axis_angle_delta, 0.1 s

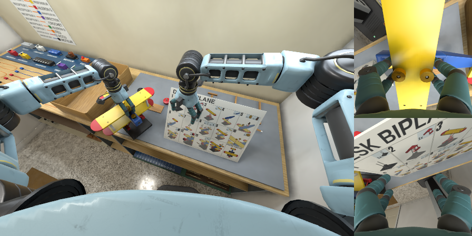R 441 -2 254, 0 0 -100, -59 -81 0, 88, tips 18 -52 131, 19 52 131, -19 52 131, -19 -52 131. L 497 302 181, -1 -1 -100, 64 77 -1, 63, tips 18 39 130, 19 -40 131, -19 -40 131, -19 39 131. Base. Head 5 57. Camera 130 11 694, 53 4 -84, 8 -100 0

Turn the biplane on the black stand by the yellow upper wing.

right position: -0.2 -0.1 0.0; rotation: 0.73 -0.68 0.11 0.1; gripper: 8.8; thumb: 0.0 0.0 0.0; index: 0.0 -0.1 0.0; middle: 0.0 0.0 0.0; ring: 0.0 0.0 0.0
left position: 0.3 1.1 1.2; rotation: 0.00 -0.04 -1.00 10.0; gripper: 4.8; thumb: 0.1 -3.6 -1.1; index: 0.0 5.5 -2.4; middle: 0.0 5.5 -2.4; ring: 0.0 -5.4 -2.4
base: 0.0 0.0 0.0
